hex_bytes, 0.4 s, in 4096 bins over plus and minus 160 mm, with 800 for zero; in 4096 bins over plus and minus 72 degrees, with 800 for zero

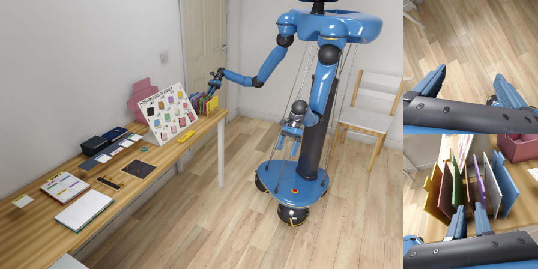R 30 808 1982, -47 53 -71, -83 0 55, 20. L 393 777 1125, -30 89 -35, -38 23 90, 94. Base. Camera 919, -2 51 86, 100 4 0

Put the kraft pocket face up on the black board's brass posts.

80180590B800800800C9A800800800800800800000800800800
